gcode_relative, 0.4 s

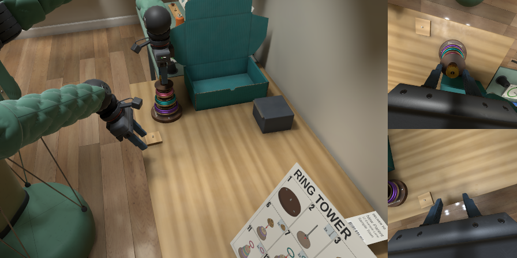R 661 -16 124, 46 16 -87, 32 -95 0, 48. L 659 263 172, 0 -1 -100, -43 90 -1, 49. Base. Camera 963 -679 816, -15 72 -68, 98 18 -2

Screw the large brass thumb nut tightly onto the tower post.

T2 G91 G1 X0.6 Y0.1 Z0.2 A0.1 B0.0 C41.0 S49.0
